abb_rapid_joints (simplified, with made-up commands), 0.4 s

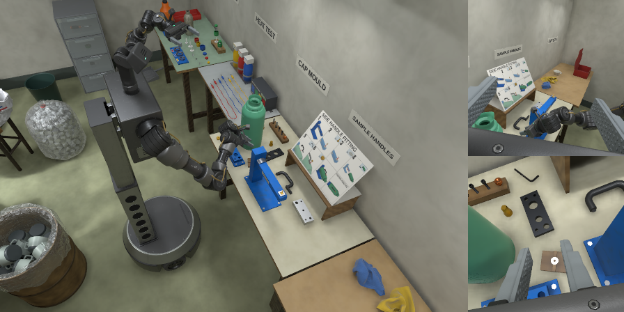R joints 32 15 -40 103 -35 -90 -96, 606 -135 204, 67 -11 -73, -17 -99 0, 34. L joints 68 70 -14 132 -43 23 -68, 407 225 710, 37 -92 -7, -93 -37 -9, 110. Torso joints 843. Base. Camera -52 -1175 1505, 31 58 -76, 90 -44 3
T_ROB_R: MoveAbsJ [32.4,14.8,-40.1,103.4,-34.6,-90.3,-96.4], v10, fine, tool0;
T_ROB_R: g_MoveTo 34.3;
T_ROB_L: MoveAbsJ [67.6,70.4,-14.2,132.2,-42.8,23.3,-67.7], v10, fine, tool0;
T_ROB_L: g_MoveTo 110.0;
Set_torso [842.8];
Set_base [0.0,0.0,0.0];

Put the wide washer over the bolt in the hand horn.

T_ROB_R: MoveAbsJ [40.5,21.3,-66.0,90.8,-21.3,-75.3,-85.8], v300, fine, tool0;
T_ROB_L: MoveAbsJ [67.5,70.5,-14.1,132.2,-42.8,23.4,-67.7], v10, fine, tool0;
Set_base [-0.1,0.0,0.0];
